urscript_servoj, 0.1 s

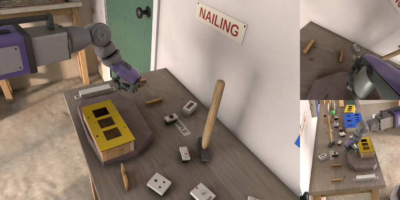R joints -14 86 72 -20 -64 45, 663 114 94, -13 6 -99, 89 -43 -15, 0, tips 17 43 102, 21 52 102, 7 34 81, -8 30 73, -17 31 65. Torso joints 673. Base. Camera 416 -531 601, 37 70 -62, 89 -44 3
servoj([-0.2481, 1.4923, 0.072, -0.3481, -1.1227, 0.7931])
rq_move(255)
set_thumb([0.017, 0.043, 0.102])
set_index([0.021, 0.052, 0.102])
set_middle([0.007, 0.034, 0.081])
set_ring([-0.008, 0.030, 0.073])
set_little([-0.017, 0.031, 0.065])
set_torso([0.673])
set_base([0.000, 0.000, 0.0000])

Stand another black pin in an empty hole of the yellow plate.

servoj([-0.2592, 1.4941, 0.084, -0.3514, -1.1270, 0.8035])
set_thumb([0.018, 0.045, 0.102])
set_index([0.021, 0.048, 0.099])
set_middle([0.007, 0.034, 0.080])
set_ring([-0.008, 0.030, 0.072])
set_little([-0.017, 0.032, 0.065])
set_base([-0.007, -0.007, 0.0000])
